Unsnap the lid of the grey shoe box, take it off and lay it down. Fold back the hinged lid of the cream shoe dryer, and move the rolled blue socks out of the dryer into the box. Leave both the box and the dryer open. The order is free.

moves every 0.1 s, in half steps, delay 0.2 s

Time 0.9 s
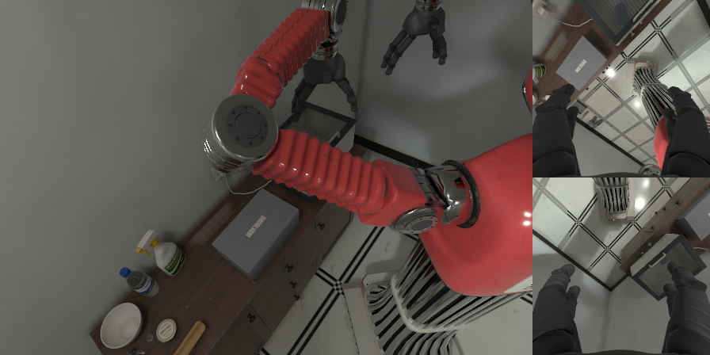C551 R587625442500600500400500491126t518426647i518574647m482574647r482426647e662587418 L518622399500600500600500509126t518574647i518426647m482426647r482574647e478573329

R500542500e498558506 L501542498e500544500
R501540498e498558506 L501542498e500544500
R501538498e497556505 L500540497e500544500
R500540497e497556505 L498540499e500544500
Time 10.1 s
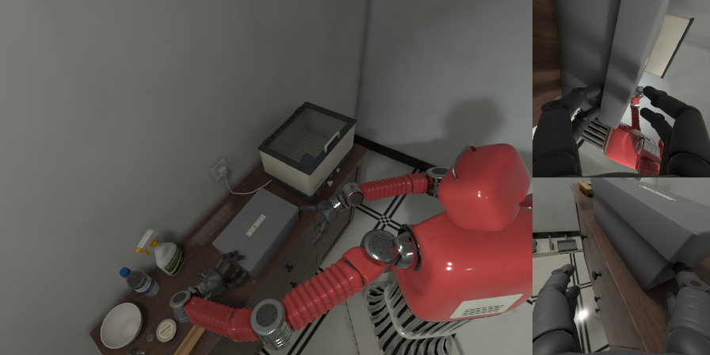C551 R499768393415544469457479588126t518426647i518580644m482574647r482426647e631739415 L436748350568530567499409541059t518538646i518463646m482460647r482538646e473706290

Ri500488505 L501498506i500498501m500504500
Ri500487505 Lm500505500
Ri500487505 Lm500506500
Ri500487505 Li500498501
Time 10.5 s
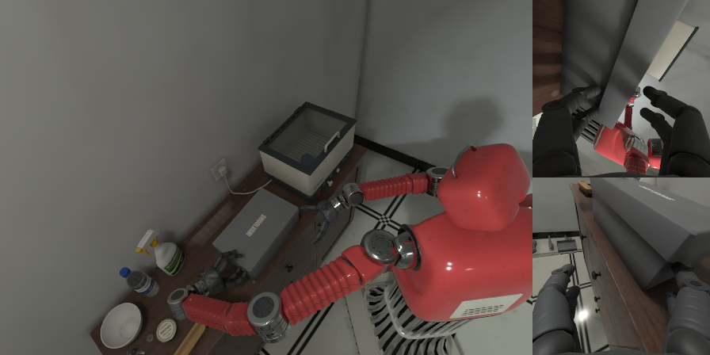C551 R499768394415544470458479588126t518426647i518578645m482574647r482426647e631739415 L435748350570530565492413548060t518538646i518463646m482459647r482538646e470706294

Ri500487505 L506496502504500501500m500507500
R498496496i500486505 L508496499514498512500
R498496499 L512498494521496522500i500499501
R500496500 L512500489527496528500
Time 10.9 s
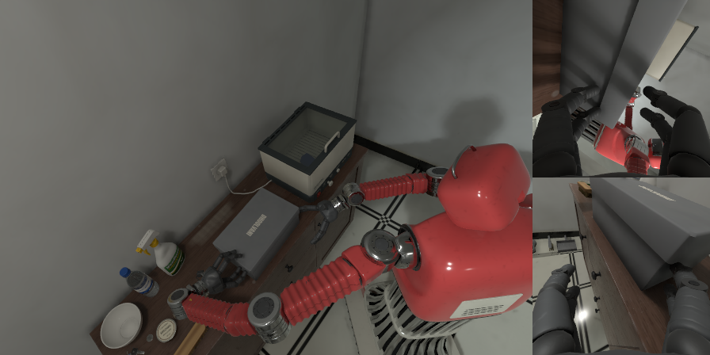C551 R499768394415544470458479588126t518426647i518576646m482574647r482426647e631739416 L435748350569530566493412547061t518538646i518461647m482461647r482538646e471706294

R500496500i500488503 L511500491527498528500
Ri500489503 L510500492525498530500i500502500
R499498494 L511500495522500525500
R499498484i500493502 L510500500514500515500i500502499m500499500
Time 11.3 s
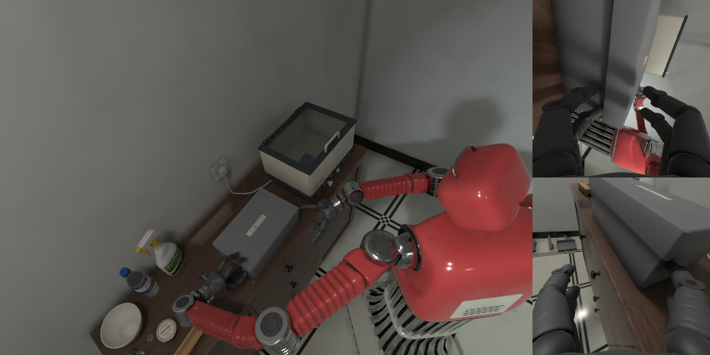C551 R500767395415544469457479588126t518426647i518571648m482574647r482426647e631739416 L437749348562531572510406532062t518538646i518460647m482465646r482538646e476707285

R496498478i500494502 L507500505505500503500i500501499m500498501
R496498475 L505498511496500492500m500496501
R494498474i500492503 L501496516488500482500
R494496477i500489504e490492498 L499496516484500477500m500495502
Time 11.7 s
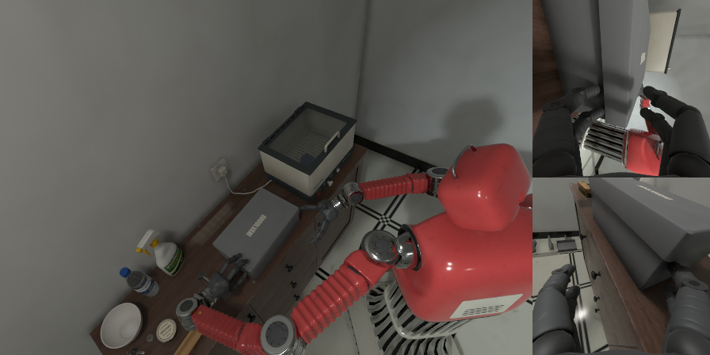C551 R499767394415544470458479588126t518426647i518574646m482574647r482426647e631739415 L438749348559532574519405526060t518538646i518462647m482466645r482538646e479708281

R495496479 L499496516484498477500
R495494482i500484506 L497496515486498475500
Ri500482507 L498498513484500474500i500501501
Ri500481507 L498498513486500475500
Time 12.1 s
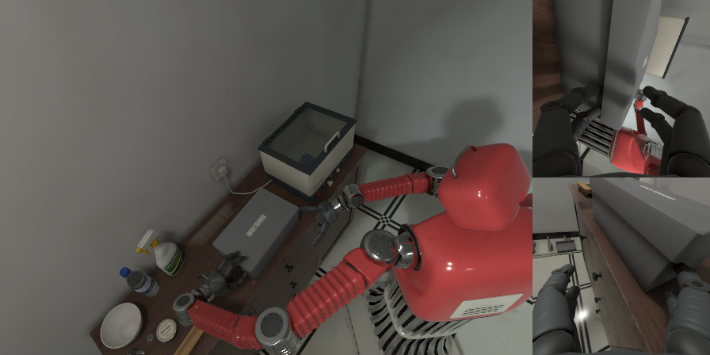C551 R499768392415543471459479589126t518426647i518580644m482574647r482426647e631738416 L437748349563532571505407537061t518538646i518461646m482460647r482538646e476706285

Ri500480508 L499498512489500478500m500504500
Ri500478508 L499498512489498480500i500502501m500505500
R494496484i500478508 L501498513493500483500m500506499
Ri500477508 L505496511496500488500m500507499
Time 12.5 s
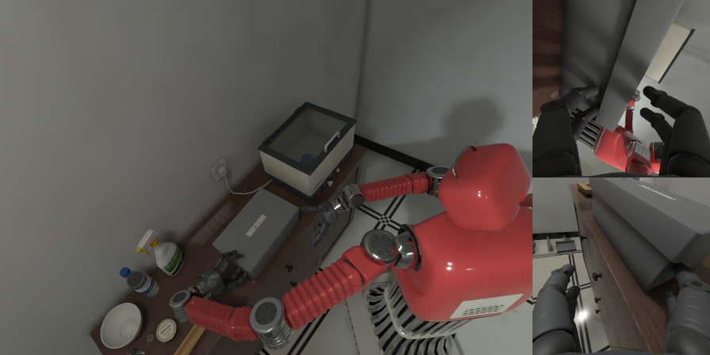C551 R499768392415543471459479589126t518426647i518579644m482574647r482426647e631738416 L436748350567530568492412547061t518538646i518461646m482457647r482538646e472705291

Ri500476508 L506496509i500503501m500508499
Ri500475508 Lm500508499
Lm500509499
Ri500474507 L506498509
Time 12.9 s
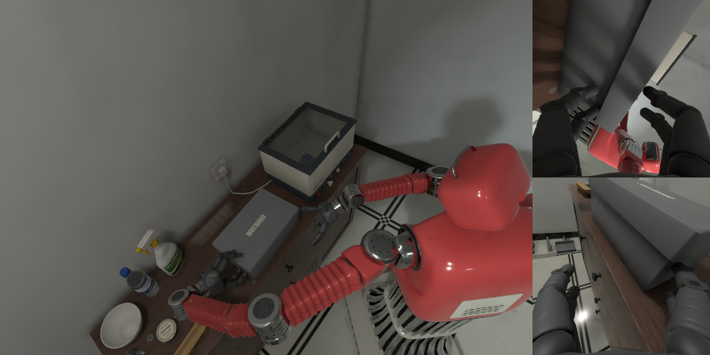C551 R499768392415543471459479589126t518426647i518578645m482574647r482426647e631739416 L435748351568530567487415551062t518538646i518461646m482458647r482538646e471705293

R496496488i500474507 L507496507508500503500t500497500i500504501m500505500r500497500
R500496500i500474507 L510494502517502514500t500495500i500505500m500506500r500495500
R501496506i500475507 L516492499523504523500i500505500
R500496503i500477506 L515492496528502527500t500495500i500505500r500495500
Ri500481505 L513494495527498528500t500495500i500505500m500505501r500495500
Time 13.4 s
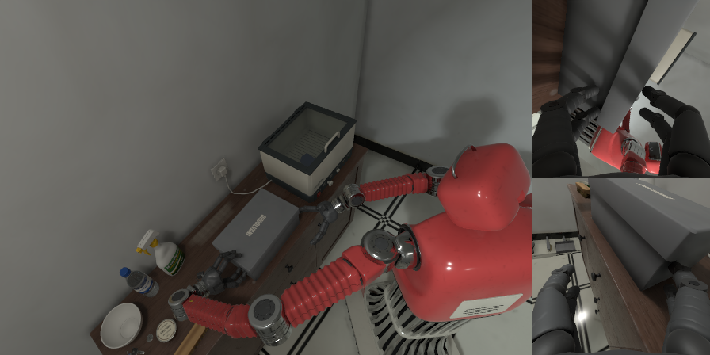C551 R499767393415543471459479589126t518426647i518573647m482574647r482426647e631739416 L435748350567531567491413548059t518536646i518460647m482460646r482536646e472705292

R500500490i500484504 L513494495527496528500t500495500m500505501r500495500
R500500490i500486504 L512496496523498526500t500495500i500505500r500495500
Ri500487503 L510498500519498518500t500495500i500505500r500495500
Ri500488503 L506502502512498511500t500495500i500505500m500505500r500495500
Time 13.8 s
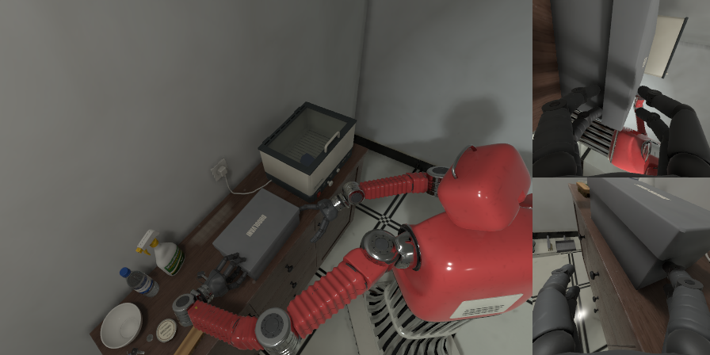C551 R500767395415543470458478588126t518426647i518568649m482574647r482426647e632739416 L437747348561532572510406534051t518530647i518463647m482464646r482530647e477705283

Ri500489503 L505502503t500495500i500505500m500505500r500495500
Ri500490503 L504500505504500501500t500495500i500505500r500495500
Ri500491502 Lt500495500i500505500m500504501r500495500
Ri500492502 Lt500495500i500505500m500504501r500495500
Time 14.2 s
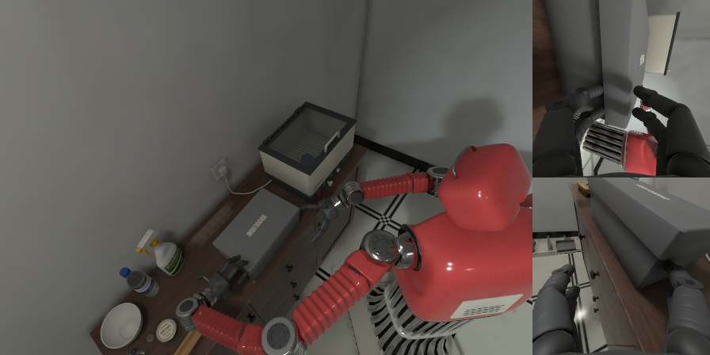C551 R500767395415543470458478588126t518426647i518568649m482574647r482426647e632739416 L438748348557532575519405526041t518524647i518467647m482467646r482525646e480707280

Ri500493502 Lt500495500i500505500m500504501r500495500
Ri500493502 Lt500501500i500505500m500499500r500495500
Ri500493502 L504498505t500501500i500501500r500498500
R499498492i500494502 Lt500495498i500508498m500507499r500495498
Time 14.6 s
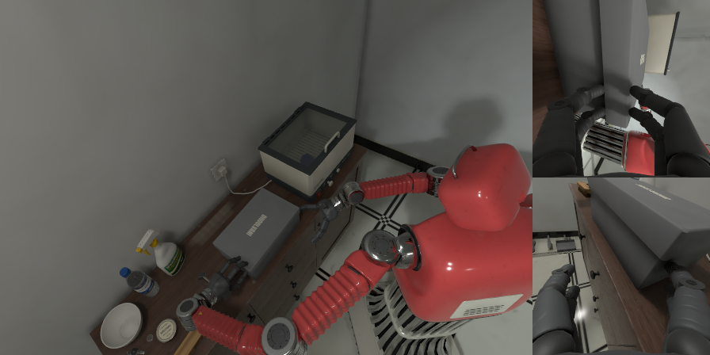C551 R500767395415543470458478588126t518426647i518570648m482574647r482426647e632739416 L438748348557532575519405526035t518519647i518468647m482469646r482519647e480707280

L504498505t500490496i500514496m500514497r500488495
Ri500494502 Lt500487495i500520495m500519496r500483493
Ri500494502 Lt500489496
Ri500494502 Li500518496r500485494
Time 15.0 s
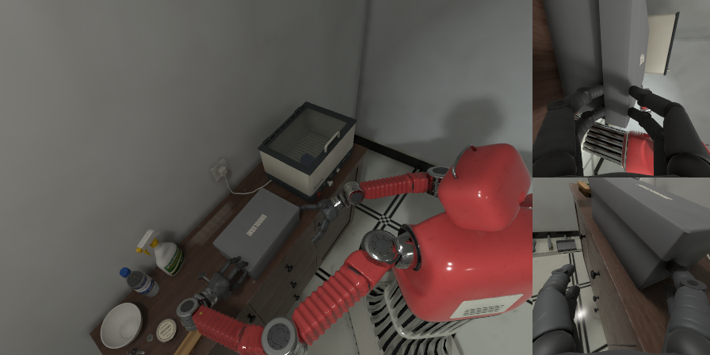C551 R500767395415543470458478588126t518426647i518572647m482574647r482426647e632739416 L438748348557532576519405526032t518517646i518469646m482469646r482517646e480707279

R502496494i500494503 Lt500494498i500511498m500510498r500491497
R512496496i500493503 L502494501t500497499i500506499m500506499r500496498
R528494498 L502490501t500496499i500507499m500507499r500495498
R549492495 L502480501t500495499i500509499m500509499r500493498
